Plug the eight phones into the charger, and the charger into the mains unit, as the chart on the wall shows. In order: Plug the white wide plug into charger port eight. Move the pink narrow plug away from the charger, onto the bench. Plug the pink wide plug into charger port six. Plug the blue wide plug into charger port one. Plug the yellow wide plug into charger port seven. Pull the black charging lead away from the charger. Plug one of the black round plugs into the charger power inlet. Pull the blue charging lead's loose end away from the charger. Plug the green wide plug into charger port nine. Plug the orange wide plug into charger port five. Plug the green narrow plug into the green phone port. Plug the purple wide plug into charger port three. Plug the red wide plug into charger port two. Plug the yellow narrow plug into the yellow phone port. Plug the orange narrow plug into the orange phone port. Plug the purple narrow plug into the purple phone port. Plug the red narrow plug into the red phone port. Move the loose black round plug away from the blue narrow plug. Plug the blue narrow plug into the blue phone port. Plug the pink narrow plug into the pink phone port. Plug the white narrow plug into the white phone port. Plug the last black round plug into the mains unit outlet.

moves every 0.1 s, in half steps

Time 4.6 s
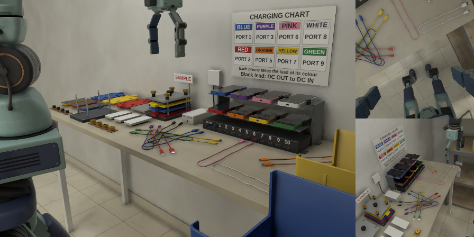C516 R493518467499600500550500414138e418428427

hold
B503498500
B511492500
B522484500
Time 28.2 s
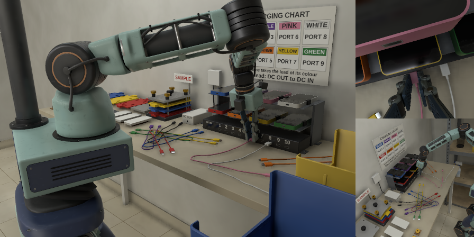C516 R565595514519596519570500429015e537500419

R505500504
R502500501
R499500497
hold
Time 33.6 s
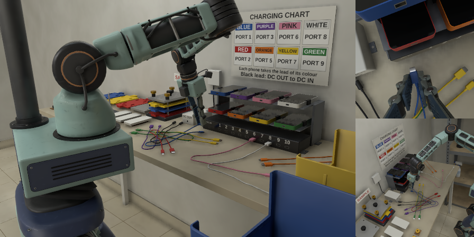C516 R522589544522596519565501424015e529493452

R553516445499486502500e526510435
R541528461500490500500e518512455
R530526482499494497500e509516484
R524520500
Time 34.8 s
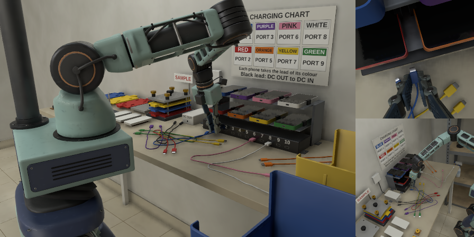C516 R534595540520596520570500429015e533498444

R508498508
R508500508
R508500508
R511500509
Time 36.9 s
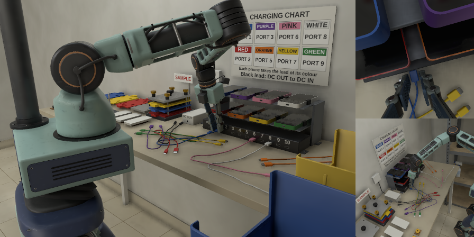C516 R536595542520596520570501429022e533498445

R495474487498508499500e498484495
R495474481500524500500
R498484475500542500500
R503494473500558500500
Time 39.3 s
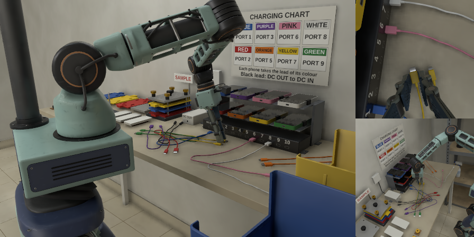C516 R538598521526596488460499408016e530495450

hold
hold
hold
R500498500
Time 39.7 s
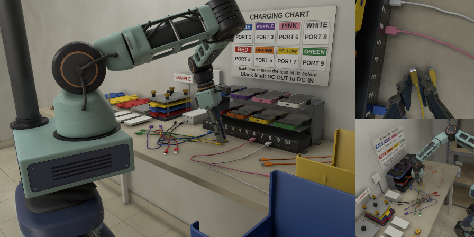C516 R538598521526596488460499408015e530495450

R500484500
R503470497500496500500
R516460488500480500500
R531456479502460501500e510472443
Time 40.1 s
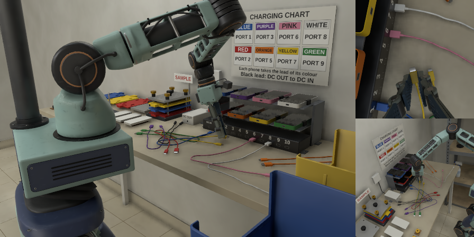C516 R539592520527596490466499406015e530491447

R543468467502444501500e515478421
R550482461500434500500e515486411
R553494460500428500500e513496410
R554498461500426500500e511502406
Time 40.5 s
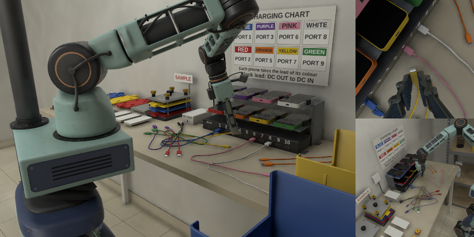C516 R550588512528596504514500401015e533488428

R550506461500430500500e508512412
R547512462500434500500e507520420
R543522467500442500500e507530435
R537530475500452500500
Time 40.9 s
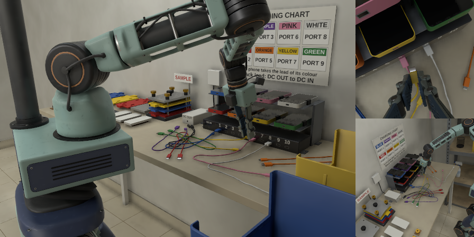C516 R560590504522596517559501419015e535492411

R530528487501470498500
R524518500501486498500
R520512509498496499500
R516508514
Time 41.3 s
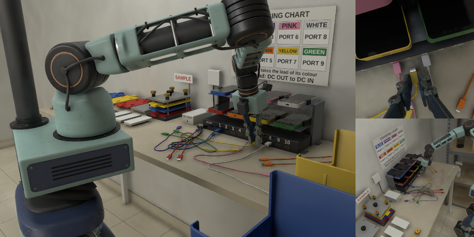C516 R566595504520596521570501429015e536497409

R509504510
R503502503
hold
hold
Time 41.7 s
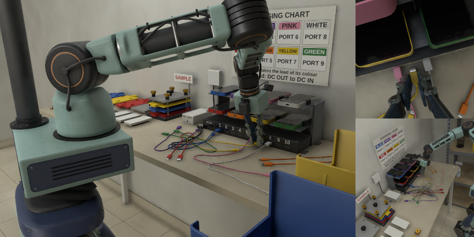C516 R567595505520596520570501429015e536497410

R505498504
R508498508
R508498508
R508500506501498498500
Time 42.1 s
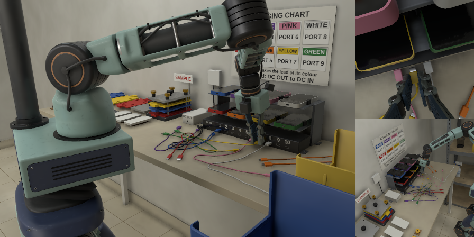C516 R568595506520596520570501429015e536498411

R509500508
R510500511501500498500e503510508
R513500515
R517500516
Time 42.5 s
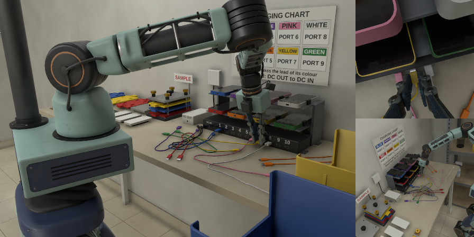C516 R570595508519596520571500429015e537499413

R515500515
hold
R507500505
R502500501
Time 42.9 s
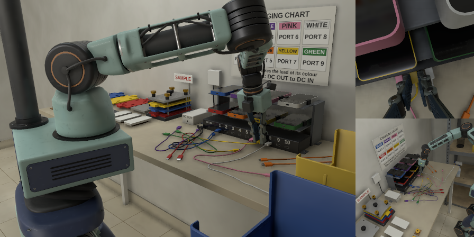C516 R570595508519596520571500429015e537499414

R500500500
R497500497
hold
hold
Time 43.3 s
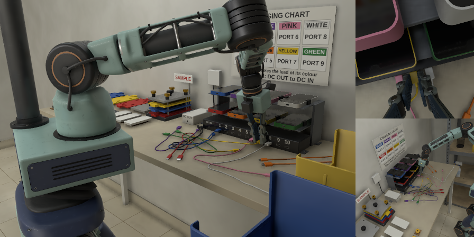C516 R570595508521596521571500429015e537499413

R499498497499500502510
R499498497499500502507
hold
R498500499
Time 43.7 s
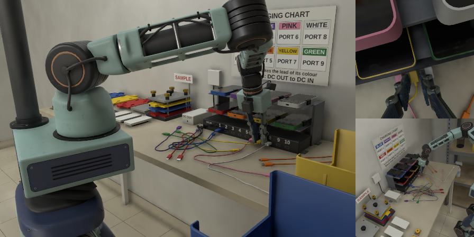C516 R570595508520596521571501429022e537499413

R498498499
R495486496
R487472494500500500490
R463466504497498501500e495480498
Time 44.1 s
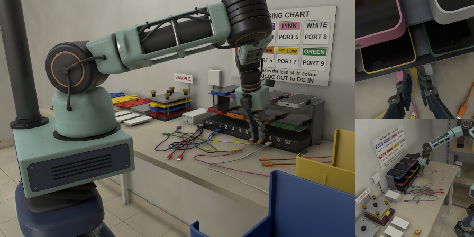C516 R568591507520596521571500429012e536496411

R435470517497498503493
R416484526494496504500
R405496532493494506500
R402502533492494508500e498492545
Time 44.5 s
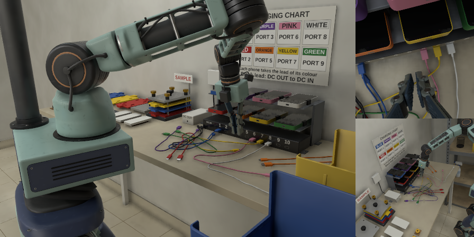C516 R549588513516597517573500432008e535491417

R402504533492494508500e500500546
R400504534495494507500e497498551
R400504534495494507500e494494554
R408504530493496506500e494498554
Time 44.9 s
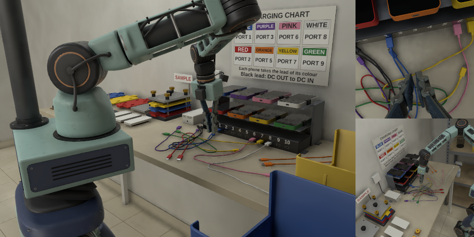C516 R527589520512598513576500435008e534490428

R415504528495496507500e493502551
R438502523496496505500e494502539
R459502513
R480502506499498502500
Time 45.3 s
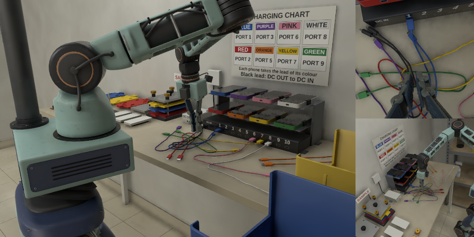C516 R515589524509599510577499437008e532490437

hold
hold
R498506495501496503500
R494514493501494503500
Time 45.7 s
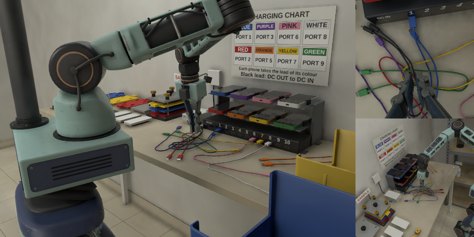C516 R514590524508599511579501439008e533491437

R495522491500494500500
R496526494500496500500
R496524498500498500500
R498520499
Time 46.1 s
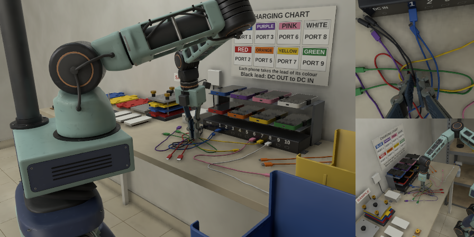C516 R513596523507599511580500441008e533493437

R500510500
hold
hold
R500500500500500500492
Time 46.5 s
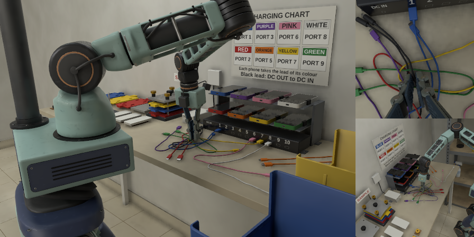C516 R513596523508599511580500441008e533493438

hold
hold
hold
hold
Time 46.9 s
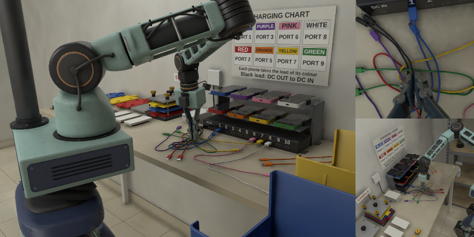C516 R513596523508599511580500441002e533493438

hold
hold
hold
R504488491e503498484
R510480478500498500500
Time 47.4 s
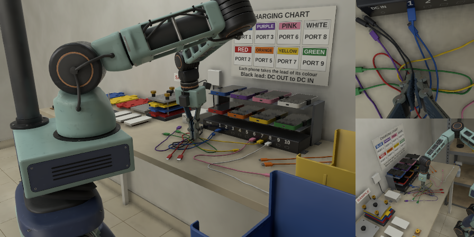C516 R514595521508599511581500441002e534493436

R512484464500490500500
R515494456500482500500
R516500453500478500500e507500444
R516502453499478502500
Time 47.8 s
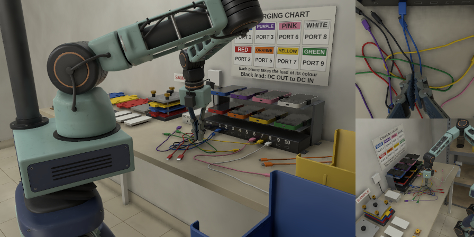C516 R517593512506599513588501452002e535491426

R513510460
R508516471498496499511
R505512485
hold
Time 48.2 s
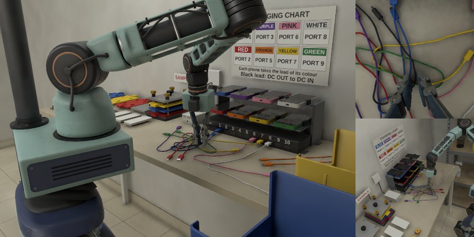C516 R519596506506599512590500456013e535491419

hold
R502498501
R502486501
R500472504502498501503
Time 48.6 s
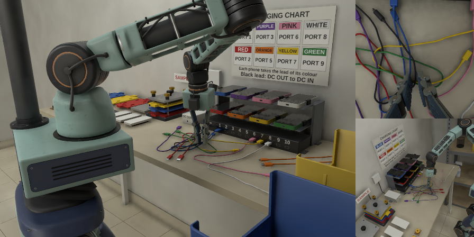C516 R519594507506599512590500456014e535490419

R500466524503494499500e498494505
R503468547505490498503
R505482563507482499500
R505492572508478497500
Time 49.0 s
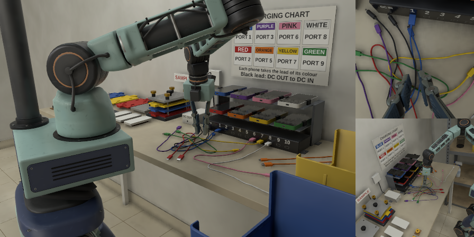C516 R520588517505598517594501465018e534490423

R505500583511474496500e505530548
R505504592512472497500e505536548
R506504590512474497500e502536549
R505504579511478496500
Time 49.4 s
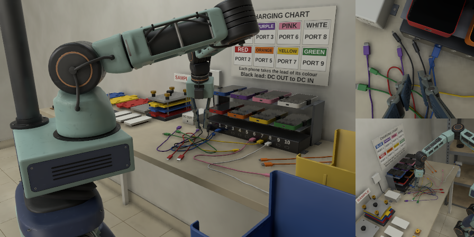C516 R521589537503597525599501485018e535497434

R505502559510484498500
R504500537507490499500
R502500516
hold
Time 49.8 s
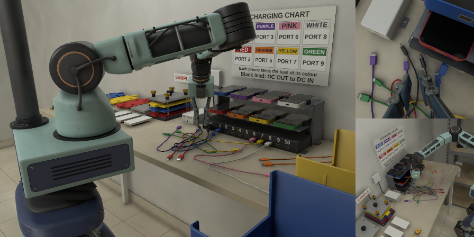C516 R522589544502596529600501491018e535500439

hold
hold
R511506500500504500496
R521514498500508500492
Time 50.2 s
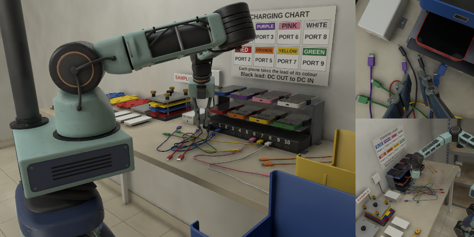C516 R523590544502596529599501489018e535500439

R526520496500512500500
R528522495501516498500
R521522498
R511522500500504500500e503516499
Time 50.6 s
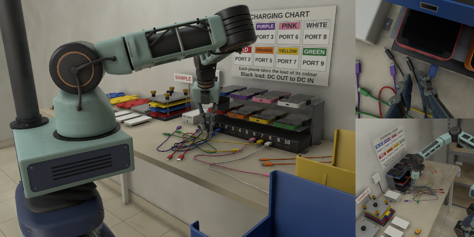C516 R528595543505596529598500481010e535502439

R503522499e502518505
R500520500498500499490e501512503
R500510500
hold
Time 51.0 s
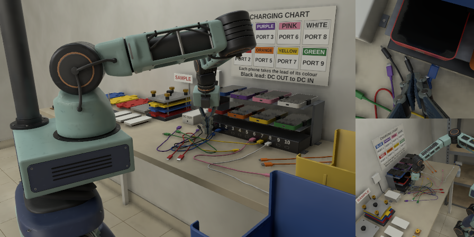C516 R528598543505596528598500481001e535505440

hold
R498498499502500501500
R493486497504496500500
R484474493505492498500
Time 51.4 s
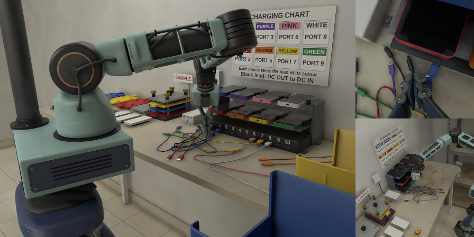C516 R527596542505595530599500483000e536504438

R472466494507486499500
R461466500508480501500
R441468511508468501500e502500490
R422474523508456501500e502514505
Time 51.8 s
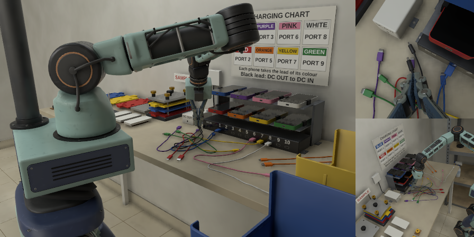C516 R518589543500593536600501499000e536501435

R413480525508450501500e501516513
R408484521506448501500e499514517
R409490504504446500500e499518517
R402494490502442501500e500522515
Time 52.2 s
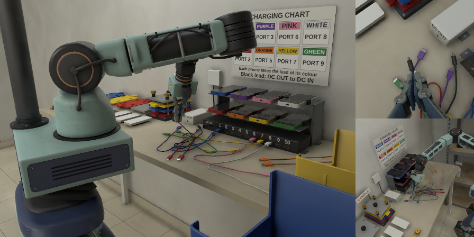C516 R496585546483592536590500543000e536504438

R404498480501442503500e499524517
R408504475499442502500e498522519
R417510466498446499500e497522523
R427518457495452496500e496514520
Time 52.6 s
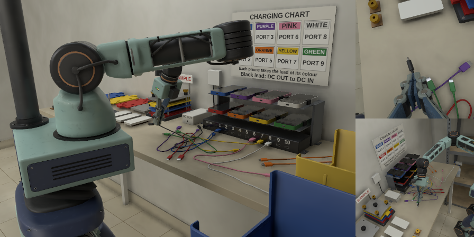C516 R476587539470592526565500576000e535509442

R437526448496452494500e497514516
R449530447494456493500e499514513
R463528460494470493500
R476528476494482493500
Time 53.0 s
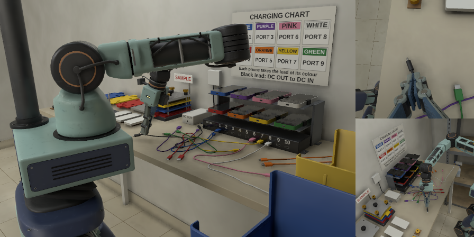C516 R467592530469594515542500591000e534511446

R485528489496492494500
R492528494496498494514
R496516498
hold
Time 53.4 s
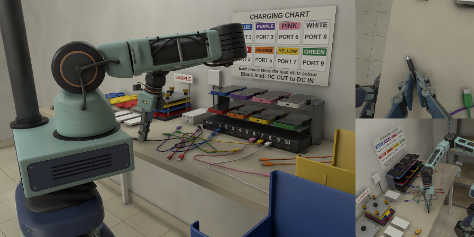C516 R465598528473596511539500592014e533511450

hold
R499498502
R499486502
R504470502500502500496
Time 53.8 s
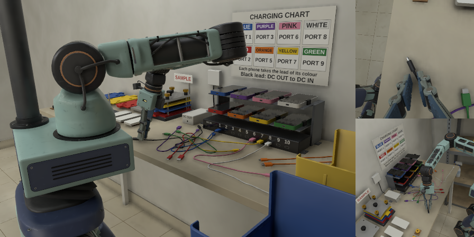C516 R465595528473596511539500592014e533510450

R520458504500510500500e502480486
R542456510500520500500e508482473
R561468516500534500500e507480468
R574484521500544500500e507482468
